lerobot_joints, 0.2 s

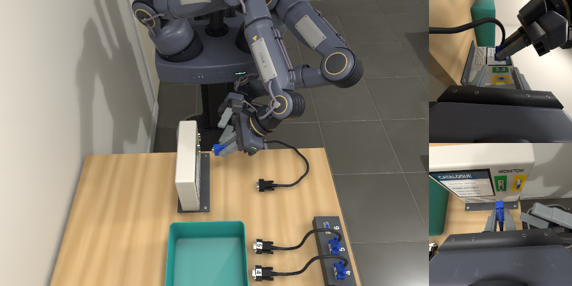R joints -56 86 -54 61 3 82 118, 516 -36 907, -5 -68 -73, -100 5 2, 15. L joints 20 92 25 123 139 94 28, 449 -31 899, 88 -46 11, -12 0 99, 55. Torso joints 536. Camera 1044 -85 1632, -61 3 -79, 10 99 -4
{"right_j1.pos": -55.8, "right_j2.pos": 85.6, "right_j3.pos": -54.0, "right_j4.pos": 60.6, "right_j5.pos": 3.0, "right_j6.pos": 81.9, "right_j7.pos": 117.7, "right_grip.pos": 14, "left_j1.pos": 19.6, "left_j2.pos": 91.5, "left_j3.pos": 24.9, "left_j4.pos": 122.7, "left_j5.pos": 138.9, "left_j6.pos": 94.0, "left_j7.pos": 28.3, "left_grip.pos": 50, "t1.pos": 535.8}

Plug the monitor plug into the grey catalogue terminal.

{"right_j1.pos": -55.1, "right_j2.pos": 86.5, "right_j3.pos": -54.9, "right_j4.pos": 61.0, "right_j5.pos": 2.7, "right_j6.pos": 82.9, "right_j7.pos": 119.3, "right_grip.pos": 0, "left_j1.pos": 19.6, "left_j2.pos": 91.5, "left_j3.pos": 24.9, "left_j4.pos": 122.7, "left_j5.pos": 138.9, "left_j6.pos": 94.0, "left_j7.pos": 28.3, "left_grip.pos": 50, "t1.pos": 535.8}
